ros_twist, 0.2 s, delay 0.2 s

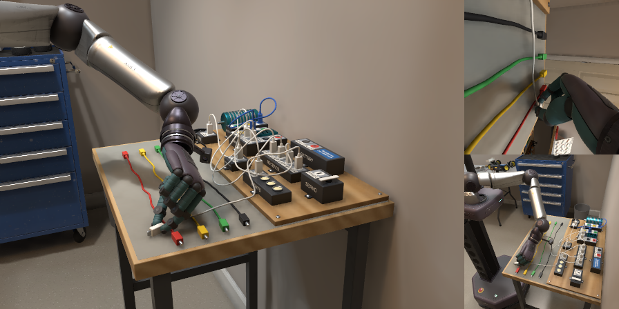R 405 -199 833, -67 -29 -68, 39 -92 0, 0, tips 14 37 123, 16 56 125, 6 45 64, -10 42 58, -22 41 53. Base. Camera 265 -842 1190, 36 87 -34, 92 -39 -2

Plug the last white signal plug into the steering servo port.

twist: {linear: {x: 0.003, y: -0.001, z: 0.036}, angular: {x: 0.01, y: -0.01, z: -0.01}}
gripper: {position: 0.000}
thumb: {thumb_x: 0.000, thumb_y: 0.000, thumb_z: 0.000}
index: {index_x: 0.000, index_y: 0.000, index_z: 0.000}
middle: {middle_x: 0.000, middle_y: 0.000, middle_z: -0.006}
ring: {ring_x: -0.005, ring_y: 0.006, ring_z: -0.005}
little: {little_x: 0.000, little_y: 0.000, little_z: 0.000}
cmd_vel: {linear: {x: 0.000, y: -0.001}, angular: {z: 0.00}}
